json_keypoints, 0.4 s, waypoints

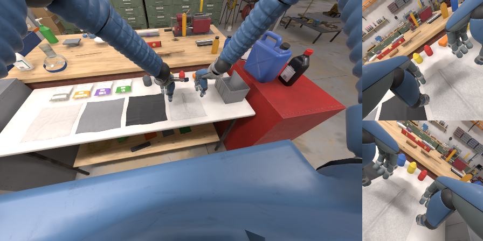R 747 -286 877, -1 0 -100, 100 8 -1, 43, tips 26 41 198, 37 109 200, 7 110 199, -22 110 194. L 747 -61 874, 0 0 -100, -100 8 0, 43, tips 27 -40 198, 37 -109 200, 7 -110 200, -22 -110 193. Camera 95 -17 1474, 57 -11 -81, -19 -98 0
{"right": {"points": [748.3, -285.8, 996.8, 715.9, -288.5, 877.1, 778.4, -283.3, 876.5], "thumb": [26.3, 40.8, 197.7], "index": [37.1, 109.3, 199.7], "middle": [7.1, 109.5, 199.4], "ring": [-21.7, 109.6, 194.1]}, "left": {"points": [747.7, -61.5, 993.7, 715.8, -58.9, 873.8, 778.9, -63.8, 873.6], "thumb": [26.7, -40.1, 198.0], "index": [36.8, -108.8, 199.8], "middle": [7.0, -109.7, 199.7], "ring": [-21.7, -109.8, 193.3]}}

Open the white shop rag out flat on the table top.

{"right": {"points": [773.7, -265.3, 956.4, 743.8, -268.4, 836.1, 806.3, -261.7, 836.8], "thumb": [26.0, 40.6, 197.9], "middle": [7.1, 109.8, 199.4]}, "left": {"points": [776.6, -71.6, 954.4, 747.5, -68.7, 833.8, 810.7, -75.2, 835.1], "thumb": [26.7, -39.6, 197.5]}}
